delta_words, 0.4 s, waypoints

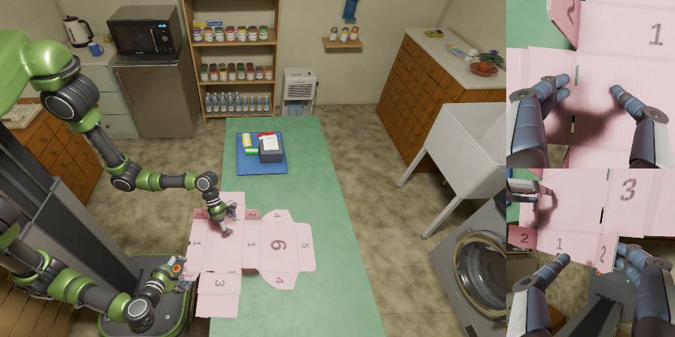R -263 967 361, 38 77 51, 21 47 -86, 61, tips 0 -39 146, 12 39 147, -12 38 146. L -109 1008 589, 38 92 4, -2 5 -100, 60, tips 0 39 145, 12 -38 146, -12 -38 146. Base. Camera 1870, -1 74 67, 100 1 0

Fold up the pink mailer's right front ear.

R right 2 up 7 away 78 tipaway 1 ccw 1 close 1t500499500i500499500m500500500 L left 1 down 9 tipaway 1 open 3t500503501i500500500m500499501
